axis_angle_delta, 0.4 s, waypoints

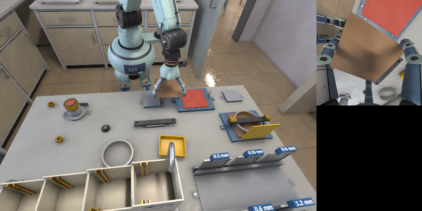R 403 118 922, 0 0 -100, 99 -16 0, 142, tips 0 -83 145, 75 41 145, -68 37 147. Base. Camera 929 -84 1457, -62 18 -76, 24 97 4

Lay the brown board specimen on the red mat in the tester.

position: 3.1 13.6 -1.0; rotation: 0.31 0.15 0.94 1.4; gripper: 13.3; thumb: 0.0 0.2 0.1; index: -1.2 -0.3 0.5; middle: 1.3 -0.3 0.3
